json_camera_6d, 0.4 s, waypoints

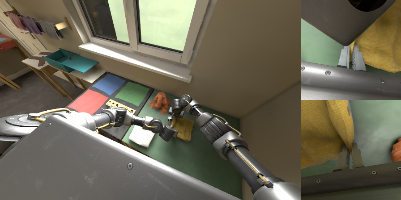R 215 146 847, 18 51 84, -89 -28 36, 8. L 162 233 780, 32 19 93, 89 28 -36, 8. Base. Head 22 53. Camera 787, 0 -60 -80
{"right": {"position": [0.215, 0.146, 0.847], "rotation": [-0.414, 0.817, -0.402, -0.892, -0.276, 0.359], "gripper": 0.008}, "left": {"position": [0.162, 0.233, 0.780], "rotation": [0.331, -0.940, 0.082, 0.889, 0.282, -0.360], "gripper": 0.008}, "base": [0.000, 0.000, 0.000], "head": [0.384, 0.925]}

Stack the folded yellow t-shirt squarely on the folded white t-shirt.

{"right": {"position": [0.217, 0.142, 0.842], "rotation": [-0.416, 0.818, -0.397, -0.897, -0.299, 0.325], "gripper": 0.008}, "left": {"position": [0.163, 0.229, 0.774], "rotation": [0.327, -0.942, 0.076, 0.888, 0.279, -0.365], "gripper": 0.007}, "base": [0.000, 0.000, 0.001], "head": [0.382, 0.925]}
